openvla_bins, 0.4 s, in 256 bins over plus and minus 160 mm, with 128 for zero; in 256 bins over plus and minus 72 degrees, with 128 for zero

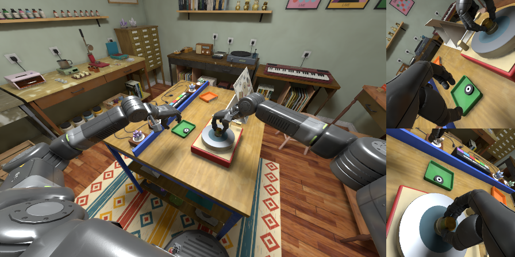R 130 8 645, 0 74 68, -64 -52 57, 21, tips 15 30 124, 24 65 125, 7 67 125, -10 41 57, -21 40 52. L -101 -24 636, 6 49 87, -75 59 -28, 44, tips 15 -17 124, 24 -77 125, 6 -76 125, -10 -40 66, -21 -39 60. Base. Camera 577, 0 -73 -68

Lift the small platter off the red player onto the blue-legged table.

128 126 128 129 88 90 18 128 128 128 128 128 128 128 128 128 127 129 128 128 129 127 128 128 128 128 128 128 118 128 128 128 128 128 128 128 128 128 128 128 128 128 128 128 128 128 128
